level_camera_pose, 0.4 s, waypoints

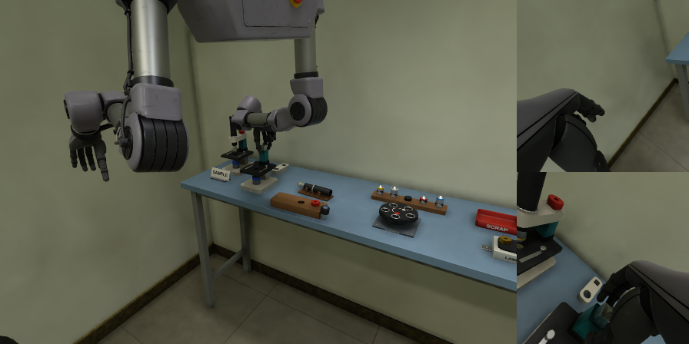R 3 403 1269, 3 100 -1, 50 -1 86, 42, tips 15 19 124, 23 76 125, 5 75 125, -11 40 65, -27 39 57. L -459 305 813, 1 100 1, 60 1 -80, 96, tips 15 12 123, 26 -105 124, 5 -106 125, -16 -106 122, -40 -102 103. Base. Camera 561, -2 37 93, 100 4 0
R501601567503600499550499586042t500500500i500500500m500500500r500500500l500500500 L385576453501600501560501420096t500500500i500500500m500500500r500500500l500500500 B500500500

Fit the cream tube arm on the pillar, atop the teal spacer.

R503586566521598497515500599052t500495500i501505500m500505500r500500501l500499502
